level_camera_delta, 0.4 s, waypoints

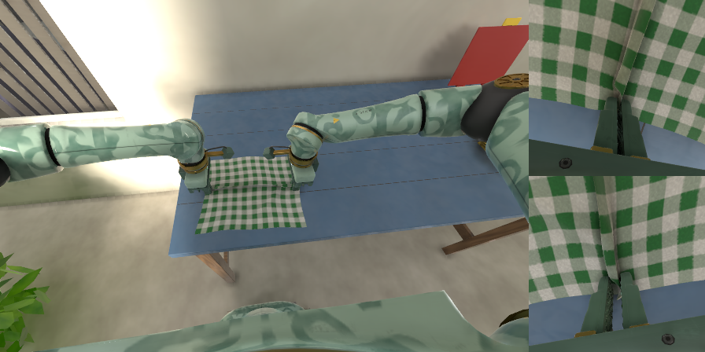R 95 496 324, 0 100 0, -11 0 99, 11. L -172 496 307, 1 100 1, 11 1 -99, 3. Base. Head -7 54. Camera 509, 0 81 58, 100 0 0

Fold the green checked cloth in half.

R501504500500500500495 L499504500500500500502 B500500500 E500499
